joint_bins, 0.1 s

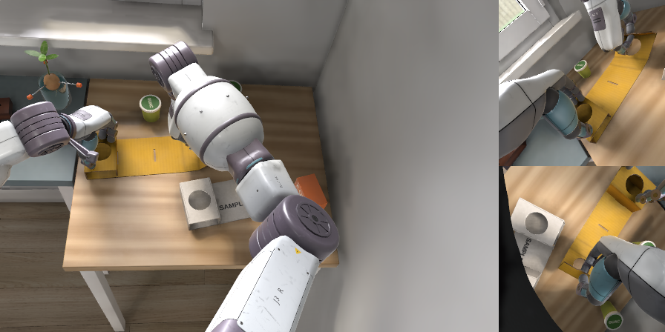R joints 63 14 -70 71 45 -94 -64, 720 -63 65, 33 -68 -66, -28 60 -75, 0, tips 24 47 133, 28 66 136, 9 55 79. L joints 24 39 -37 114 17 -74 44, 589 178 59, 0 0 -100, -100 4 0, 62, tips 21 -17 153, 30 -99 155, 6 -100 155. Torso joints 569. Base. Camera 74 -228 1051, 52 5 -86, 29 -95 12

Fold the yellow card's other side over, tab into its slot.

127 129 136 130 139 127 125 0 128 128 128 128 128 128 128 128 128 128 128 128 128 128 128 128 133 128 128 128 128 128 128 128 128 128 128 128 128 128
